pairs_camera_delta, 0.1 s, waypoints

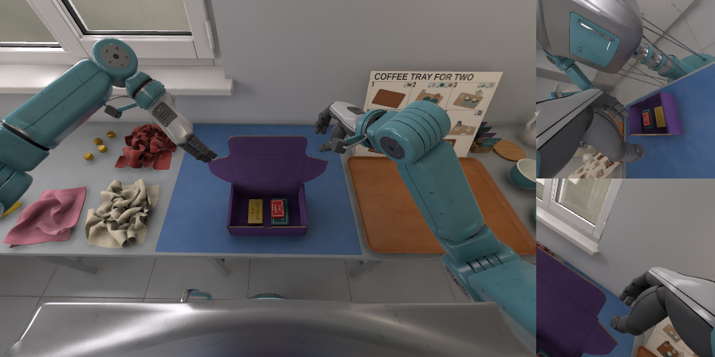R 128 -96 510, -27 34 90, -5 -94 34, 32, tips 15 23 124, 21 70 126, 4 70 125. L -163 -76 527, 35 31 89, -60 -65 46, 57, tips 15 -11 124, 22 -82 125, 4 -82 125. Base. Head 0 56. Camera 1427, 0 -56 -83

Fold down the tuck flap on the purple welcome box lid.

R: position x=-24 y=+0 z=+1 rotation rx=+0.5 ry=+1.2 rz=+1.7 grip=-1 thumb thumb_x=+0 thumb_y=+0 thumb_z=+0 index index_x=+0 index_y=+0 index_z=+0 middle middle_x=+0 middle_y=+1 middle_z=+0 | L: position x=-1 y=-6 z=+2 rotation rx=+0.8 ry=+1.0 rz=+1.0 grip=+1 thumb thumb_x=+0 thumb_y=+0 thumb_z=+0 index index_x=+0 index_y=+0 index_z=+0 middle middle_x=+0 middle_y=+0 middle_z=+0 | base forward=+0 left=+0 turn_left=+0.0 | head pan=+0.4 tilt=-0.1
